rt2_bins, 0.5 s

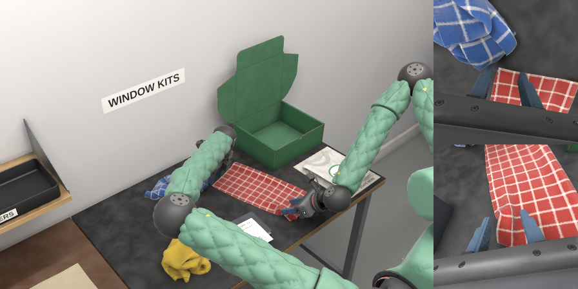R 613 -47 40, 77 20 -61, 25 -97 0, 49. L 907 52 36, 20 6 -98, 26 -97 0, 43. Base. Camera -201 910 1223, 63 -50 -59, -63 -78 -2

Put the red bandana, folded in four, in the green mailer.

0 132 126 162 121 159 128 130 127 130 156 128 128 128 138 128 128 128
